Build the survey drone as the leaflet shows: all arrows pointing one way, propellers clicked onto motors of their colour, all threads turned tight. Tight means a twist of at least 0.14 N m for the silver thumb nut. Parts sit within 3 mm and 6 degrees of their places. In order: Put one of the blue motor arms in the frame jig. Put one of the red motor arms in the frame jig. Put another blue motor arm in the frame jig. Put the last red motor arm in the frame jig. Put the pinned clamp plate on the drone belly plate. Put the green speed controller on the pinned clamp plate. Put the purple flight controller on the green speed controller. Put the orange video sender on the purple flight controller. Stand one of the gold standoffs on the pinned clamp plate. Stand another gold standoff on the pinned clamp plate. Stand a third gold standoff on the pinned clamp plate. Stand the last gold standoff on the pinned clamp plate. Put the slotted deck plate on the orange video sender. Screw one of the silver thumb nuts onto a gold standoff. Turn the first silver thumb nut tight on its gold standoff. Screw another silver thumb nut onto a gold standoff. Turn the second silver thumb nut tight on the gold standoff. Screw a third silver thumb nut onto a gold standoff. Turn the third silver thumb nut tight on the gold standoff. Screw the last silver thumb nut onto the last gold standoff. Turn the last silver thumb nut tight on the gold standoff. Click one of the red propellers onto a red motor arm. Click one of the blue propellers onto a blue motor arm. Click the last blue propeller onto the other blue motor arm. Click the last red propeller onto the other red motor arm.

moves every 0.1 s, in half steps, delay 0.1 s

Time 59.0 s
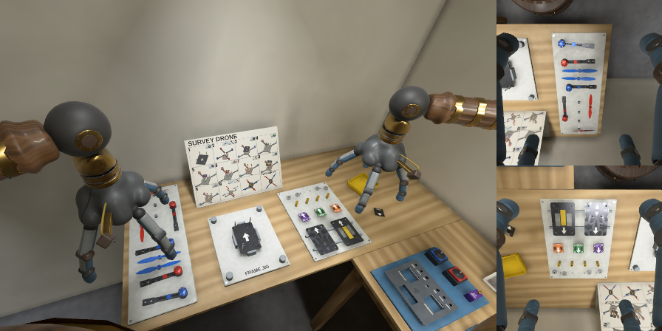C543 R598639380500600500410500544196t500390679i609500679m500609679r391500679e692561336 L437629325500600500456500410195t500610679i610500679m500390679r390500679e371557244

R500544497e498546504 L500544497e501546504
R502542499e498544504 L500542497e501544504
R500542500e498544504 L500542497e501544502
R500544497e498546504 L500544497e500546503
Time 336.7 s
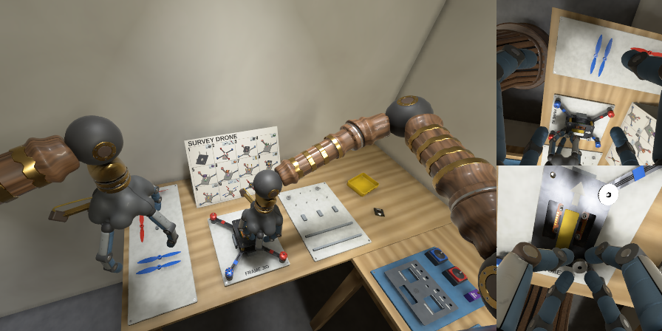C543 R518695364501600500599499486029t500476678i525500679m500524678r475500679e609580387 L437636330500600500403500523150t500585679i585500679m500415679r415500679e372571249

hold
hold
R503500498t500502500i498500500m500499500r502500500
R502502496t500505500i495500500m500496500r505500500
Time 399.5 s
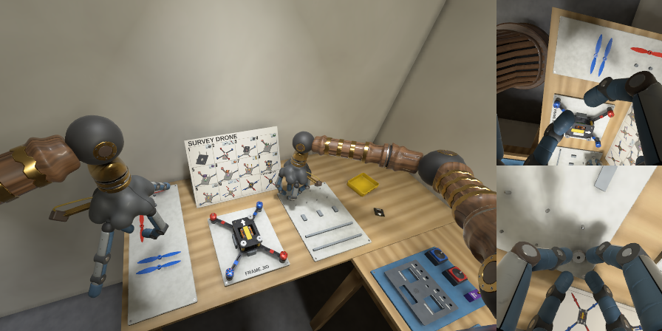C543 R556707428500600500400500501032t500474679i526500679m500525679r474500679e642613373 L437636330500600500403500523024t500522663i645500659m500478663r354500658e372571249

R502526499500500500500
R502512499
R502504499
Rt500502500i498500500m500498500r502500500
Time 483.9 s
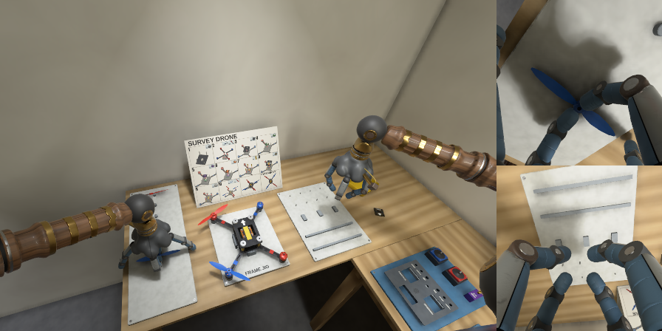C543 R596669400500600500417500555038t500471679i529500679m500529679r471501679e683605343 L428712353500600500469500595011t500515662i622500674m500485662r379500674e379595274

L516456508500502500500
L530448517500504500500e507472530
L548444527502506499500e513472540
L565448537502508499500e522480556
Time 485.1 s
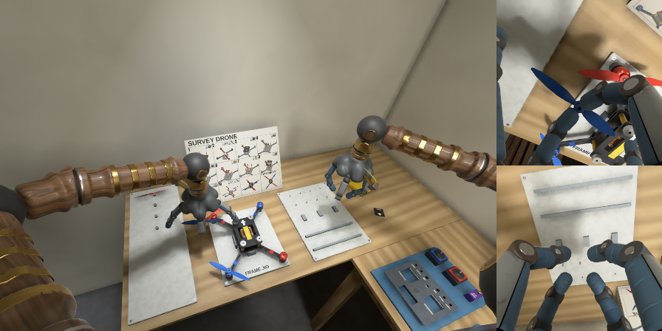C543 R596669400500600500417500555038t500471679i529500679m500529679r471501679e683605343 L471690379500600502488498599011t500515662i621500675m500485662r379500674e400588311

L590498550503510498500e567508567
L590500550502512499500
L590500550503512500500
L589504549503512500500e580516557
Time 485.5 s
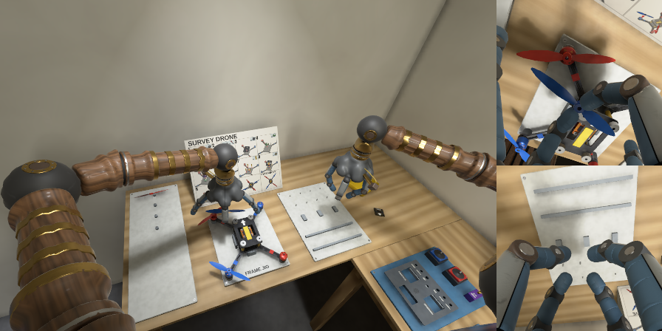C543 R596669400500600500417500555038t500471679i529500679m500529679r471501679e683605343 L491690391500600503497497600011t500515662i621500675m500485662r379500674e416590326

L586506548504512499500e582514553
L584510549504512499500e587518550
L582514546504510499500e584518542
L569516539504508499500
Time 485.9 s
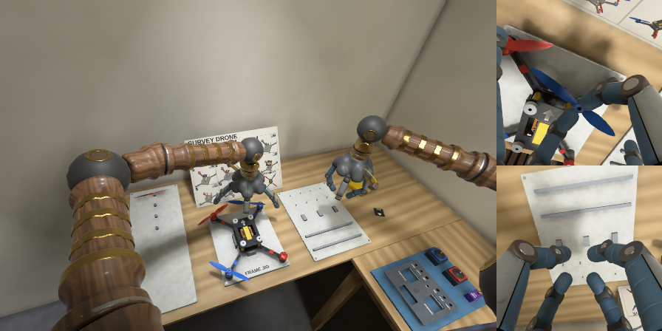C543 R596669400500600500417500555038t500471679i529500679m500529679r471501679e683605343 L511692402500600504506496600011t500515662i621500675m500485662r379500674e435593337

L552516529503508500500
L533514518
L518512507502502499500
L506506501
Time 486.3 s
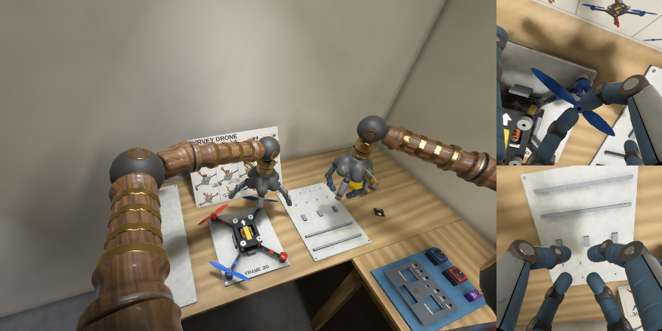C543 R596669400500600500417500555038t500471679i529500679m500529679r471501679e683605343 L522696408500600504510496599011t500515662i621500675m500485662r379500674e444597340

hold
L499498498503500500500
hold
hold
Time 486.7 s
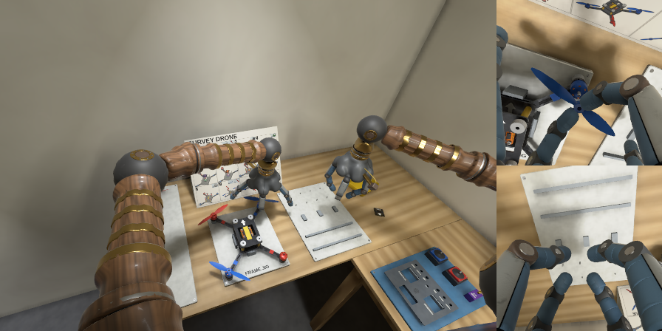C543 R596669400500600500417500555038t500471679i529500679m500529679r471501679e683605343 L522696409500600505511495599011t500515662i621500675m500485662r379500674e445597340

hold
hold
L498496497
hold
L498496497
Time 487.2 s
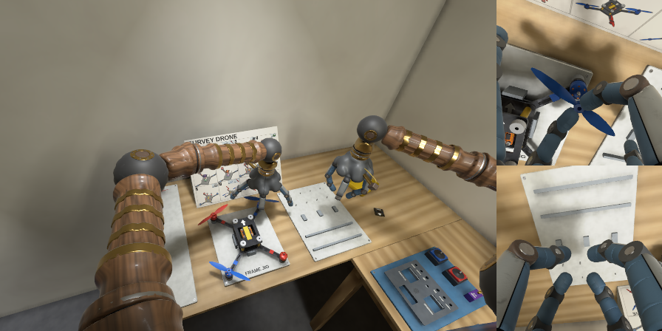C543 R596669400500600500417500555038t500471679i529500679m500529679r471501679e683605343 L522696409500600505511495599011t500515662i621500675m500485662r379500674e444597340

hold
hold
hold
L497512500
L495524504499500498500
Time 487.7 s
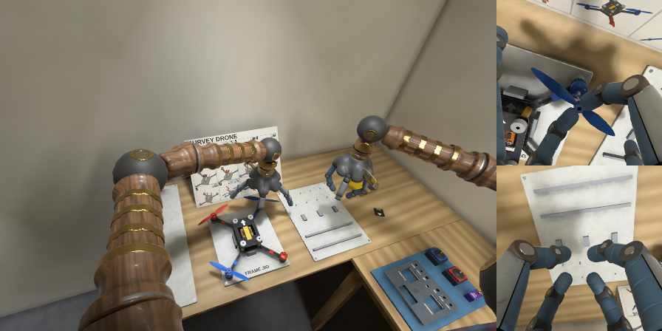C543 R596669400500600500417500555038t500471679i529500679m500529679r471501679e683605343 L522697409500600505511495599011t500515662i621500675m500485662r379500674e444597340

L497526502
L499522498500500500500e515510504
L499518498
L499510498
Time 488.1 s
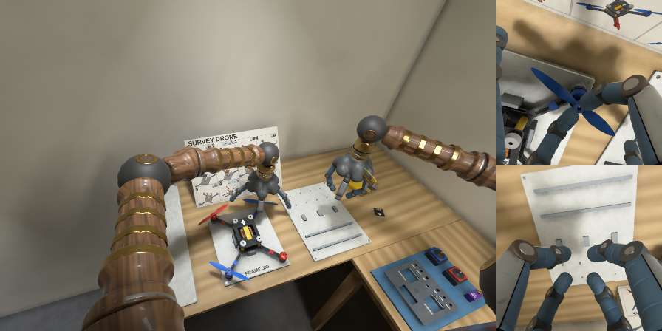C543 R596669400500600500417500555038t500471679i529500679m500529679r471501679e683605343 L521703410501600504511495599011t500515662i621500675m500485662r379500674e446600340

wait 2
Lm500502499
Lt500499500m500501500
Lt500501500m500499500
Lt500502500m500499500
Lt500502500m500498500
Lt500503500m500497500
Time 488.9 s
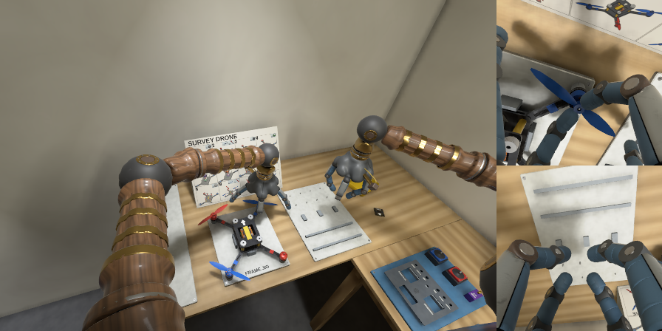C543 R596669400500600500417500555038t500471679i529500679m500529679r471501679e683605343 L521703410501600505511495599014t500517663i621500675m500483662r379500674e446600340

Lt500503500m500496500
Lt500503500i506500497m500498500r494500497
Li515500491m500498500r485500491
L500494497497500500500i516500489r484500490
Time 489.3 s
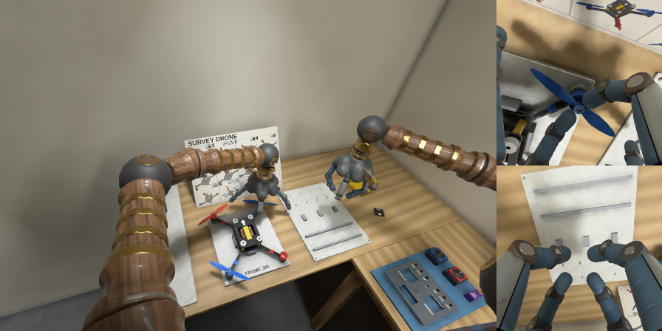C543 R596669400500600500417500555038t500471679i529500679m500529679r471501679e683605343 L521703410501600505511495599020t500520663i627500672m500480662r373500672e446600340

L500492497496500501500i513500490m500499501r485500489
L499490498496500501500i511500491r489500491
L497490500496500501500i509500493r492500493
L499494498496500501500r495500496
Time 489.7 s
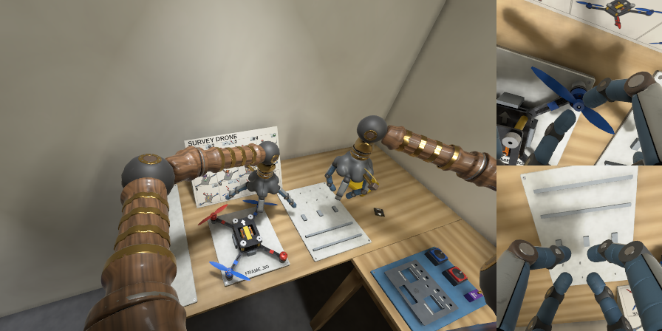C543 R596669400500600500417500555038t500471679i529500679m500529679r471501679e683605343 L521702410500600501511499599022t500521663i643500660m500479663r357500660e448600341

Lr497500498
L499498498i501500499
hold
Lt500495500m500505500
hold
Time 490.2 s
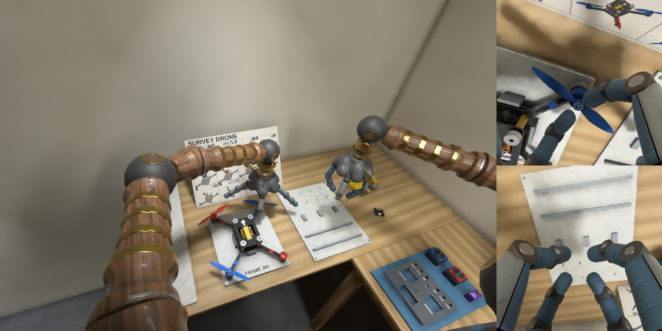C543 R596669400500600500417500555038t500471679i529500679m500529679r471501679e683605343 L521702410500600500511500599022t500520663i646500658m500479663r354500658e449600341

Lt500495500m500505500
Lt500495500m500506499
Lt500495500m500505500
Lt500495500m500505500
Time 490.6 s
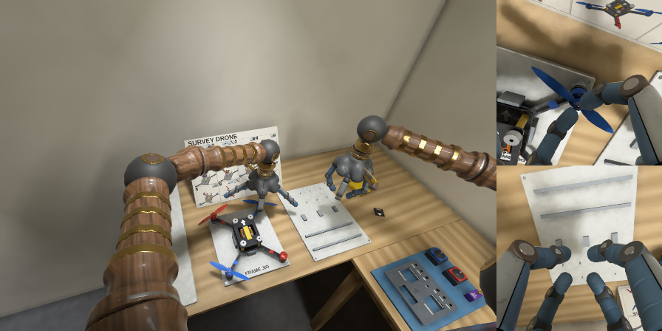C543 R596669400500600500417500555038t500471679i529500679m500529679r471501679e683605343 L521702410500600500511500599009t500514663i646500657m500485663r354500658e449600341

Lt500497497i499500501m500505496
Li496500503m500506494r502500502
L498506497i494500505r503500503
L498510497t500496497i494500505r504500503
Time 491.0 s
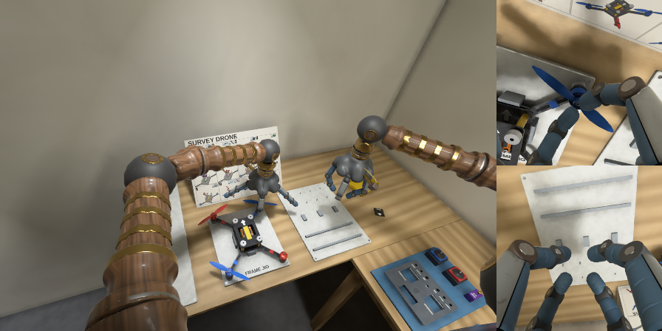C543 R596669400500600500417500555038t500471679i529500679m500529679r471501679e683605343 L521702410500600500511500599008t500513663i644500659m500486663r355500659e449600341

L498516497i495500504m500507496r504500503
L498520497i495500504m500508496r503500502
L498522497t500495497i495500504m500509495r506500505
L498522497i496500503m500510495r507500505
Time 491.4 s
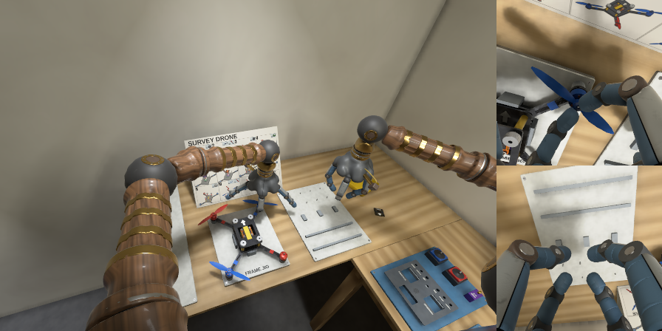C543 R596669400500600500417500555038t500471679i529500679m500529679r471501679e683605343 L521702410500600500511500599009t500513661i637500664m500485662r360500662e449601341

Lt500494497i496500503m500511495r507500505
hold
Lt500493497i497500502m500513494r503500502
L498514497t500493496i497500502m500513493r503500502
L498508497
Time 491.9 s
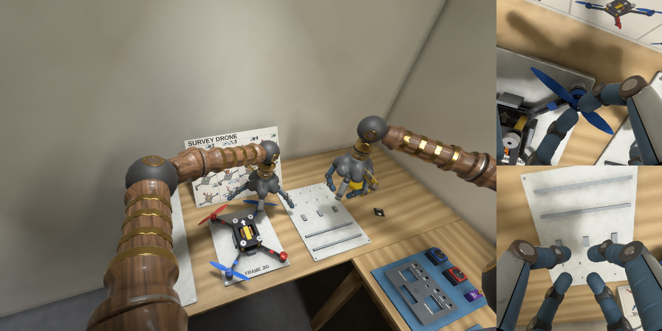C543 R596669400500600500417500555038t500471679i529500679m500529679r471501679e683605343 L521703410500600500511500599009t500513661i632500668m500485661r368500668e449601341

L498500497t500492495i497500502m500515491r503500502
L498492497
L498490497t500491494i497500502m500516490r503500502
Lt500490492i497500502m500516488r503500502
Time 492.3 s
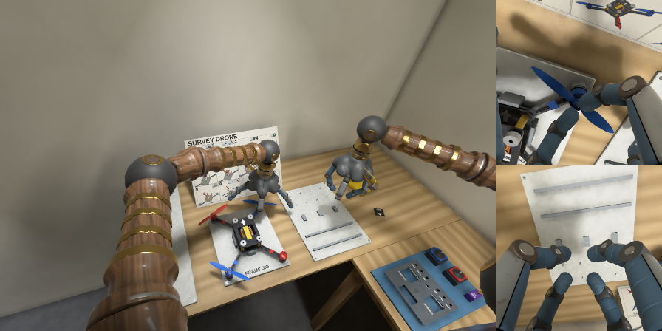C543 R596669401500600500417500555038t500471679i529500679m500529679r471501679e683605343 L521702410500600500511500599008t500513663i629500670m500486663r371500670e449601341

Lt500489491i497500502m500517487r504500502
Lt500488491i497500501m500518486
Lt500488490i498500501m500519485r503500502
Li497500501m500519484r503500501
L498498497t500487489i497500502m500520483r503500502
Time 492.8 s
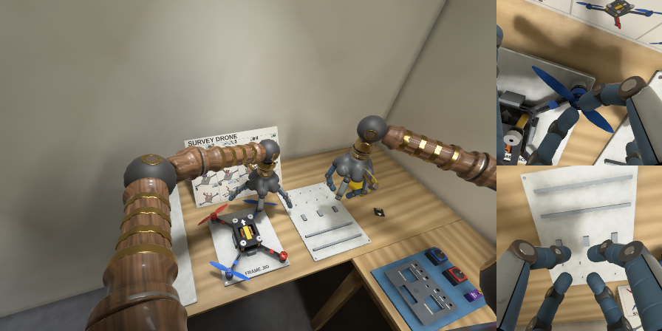C543 R596669400500600500417500555038t500471679i529500679m500529679r471501679e683605343 L521702410500600500511500599008t500513663i625500672m500486663r376500673e448600341

L498500497
Lt500486488i496500502m500521482r502500501
L499498498m500522481r503500501
hold
Lt500485487i497500501m500524480r503500501
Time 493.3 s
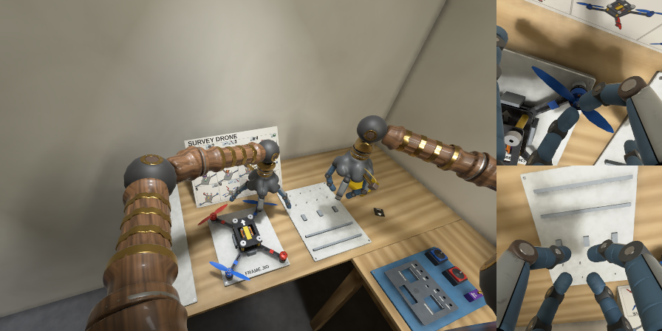C543 R596669400500600500417500555038t500471679i529500679m500529679r471501679e683605343 L521702410500600500511500599008t500513663i619500675m500486663r381500675e448601341

Lt500487489i498500501m500520484r502500501
Lt500495496i499500500m500508494r500500501
Lt500501500i502500499m500499500r499500500
Lr499500499
Lt500503500m500498500
Lt500503500m500497500
Lt500506500i506500497m500495500r493500497
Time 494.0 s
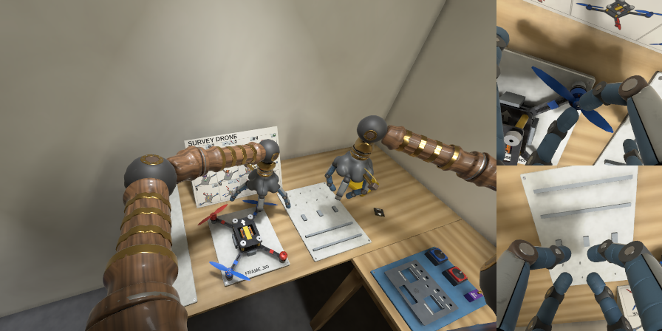C543 R596669400500600500417500555038t500471679i529500679m500529679r471501679e683605343 L521702410500600500511500599012t500516663i620500675m500484663r381500675e449601341

Lt500506500i516500491m500494500r484500491
Li520500488r481500488
Li517500488r484500489
L499498496i511500491r488500491
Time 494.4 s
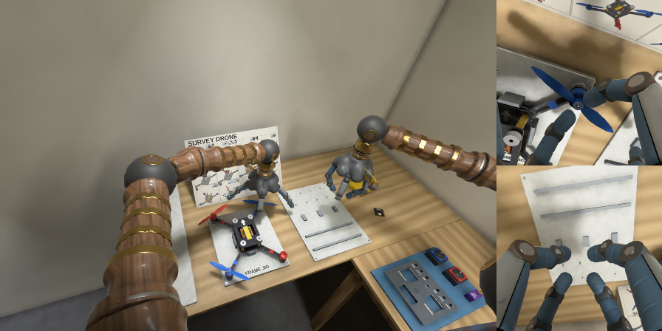C543 R596669400500600500417500555038t500471679i529500679m500529679r471501679e683605343 L521702410500600500511500599023t500521663i639500664m500478663r363500664e448601341

L499490488500498500500i506500494r492500494
L500478477500496500500i504500496e489484498
L500466453500488497500r498500498e472474496
L497460425499478498500i502500499e451476484
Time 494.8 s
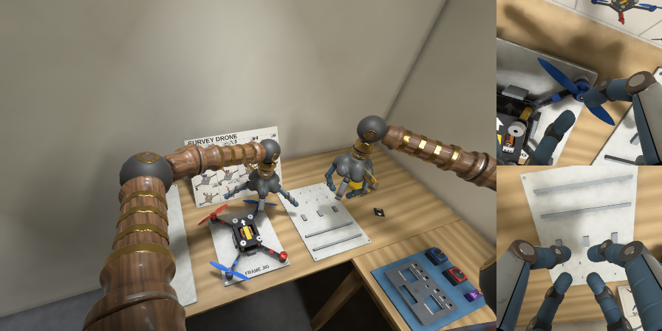C543 R596669400500600500417500555038t500471679i529500679m500529679r471501679e683605343 L522698405500600500506500600024t500522663i645500658m500478663r354500658e444597340

L474458412496458498500e432484473
L449462411495438496500r496500497e417490462
L424472422492424496500e409498451
L407482435490414497500r496500496e407502442
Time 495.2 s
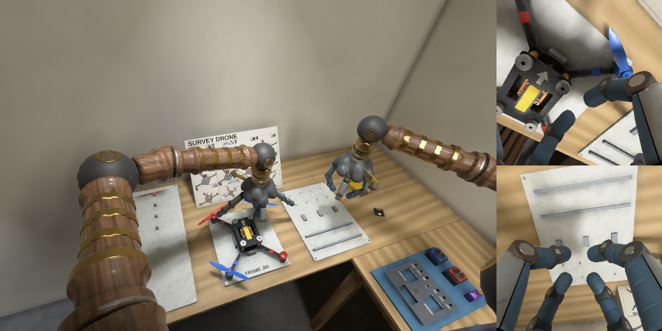C543 R596669400500600500417500555038t500471679i529500679m500529679r471501679e683605343 L512690387503600499464502593024t500522663i646500657m500478663r355500658e425593331

L397490452490410497500r499500499e411504437
L391496464489410498500e419508435
L386502475487410500500e429514435
L384506485487410500500e438514437
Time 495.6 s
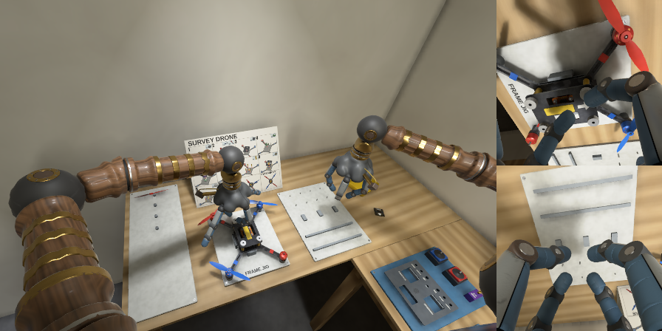C543 R596669400500600500417500555038t500471679i529500679m500529679r471501679e683605343 L488689378507600495413508548024t500522663i646500658m500478663r354500657e406594316

L384508495487412500500e446510441
L384510502487416502500e456508448
L386514511487420502500e468514457
L387514519487422502500e478514467
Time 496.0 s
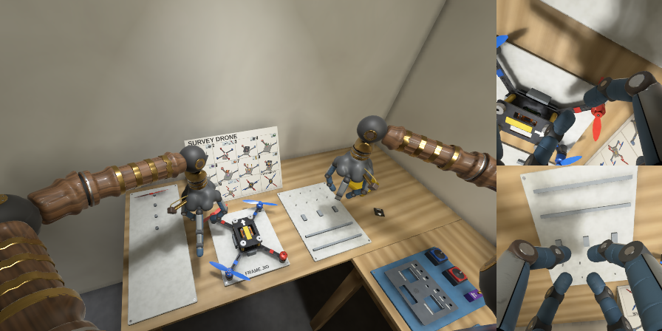C543 R596669400500600500417500555038t500471679i529500679m500529679r471501679e683605343 L463692379511599491402509483024t500522663i646500658m500478663r354500657e395597303

L390516530488428504500e490510483
L394518539489434506500e502512499
L403520550491444504500e514514515
L414520559492454503500e527514532
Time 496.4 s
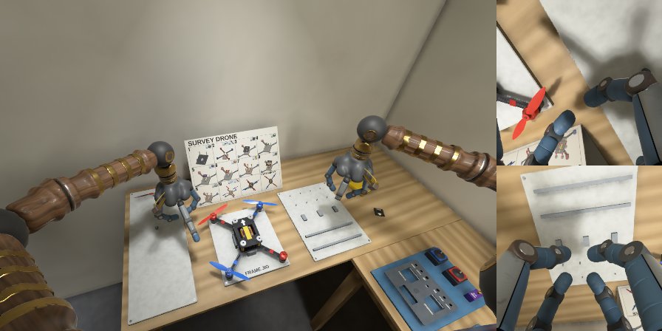C543 R596669400500600500417500555038t500471679i529500679m500529679r471501679e683605343 L440696388514598488423503436024t500522663i646500658m500478663r354500657e394599301

L435516561495468504500
L455512556498482504500
L473508540500492503500
L485504524
